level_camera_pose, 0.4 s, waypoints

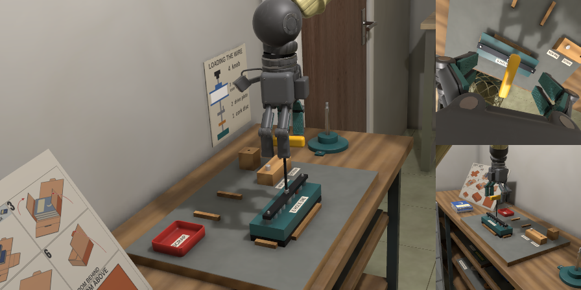R 90 384 978, 0 100 0, 35 0 94, 110. Base. Camera 568, -3 36 93, 100 10 0
R522596495500600500535500594110 B500500500

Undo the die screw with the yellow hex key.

R522596495500600500534500594070
